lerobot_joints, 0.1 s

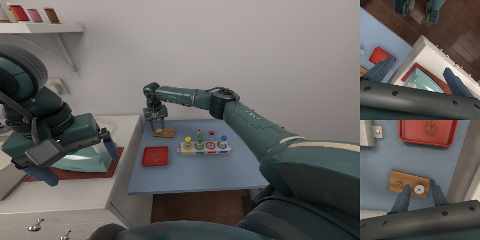R joints 83 23 -87 60 -95 88 -137, 592 -169 75, -1 0 -100, 11 99 0, 43. L joints 104 30 -80 117 -72 99 -91, 343 75 247, 0 0 -100, 0 100 0, 110. Torso joints 357. Base. Camera 106 -41 499, 70 -38 -61, -48 -88 0
{"right_j1.pos": 83.3, "right_j2.pos": 23.0, "right_j3.pos": -86.8, "right_j4.pos": 59.5, "right_j5.pos": -95.1, "right_j6.pos": 87.6, "right_j7.pos": -137.2, "right_grip.pos": 39, "left_j1.pos": 103.6, "left_j2.pos": 30.5, "left_j3.pos": -80.3, "left_j4.pos": 116.9, "left_j5.pos": -71.8, "left_j6.pos": 99.2, "left_j7.pos": -91.1, "left_grip.pos": 100, "t1.pos": 357.3, "forward.pos": 0.0, "left.pos": 0.0, "turn_left.pos": 0.0}

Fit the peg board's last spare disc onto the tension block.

{"right_j1.pos": 82.5, "right_j2.pos": 18.1, "right_j3.pos": -87.1, "right_j4.pos": 46.8, "right_j5.pos": -95.5, "right_j6.pos": 85.6, "right_j7.pos": -145.1, "right_grip.pos": 39, "left_j1.pos": 103.6, "left_j2.pos": 30.5, "left_j3.pos": -80.3, "left_j4.pos": 116.9, "left_j5.pos": -71.8, "left_j6.pos": 99.1, "left_j7.pos": -91.1, "left_grip.pos": 100, "t1.pos": 357.3, "forward.pos": 0.0, "left.pos": 0.1, "turn_left.pos": 0.0}
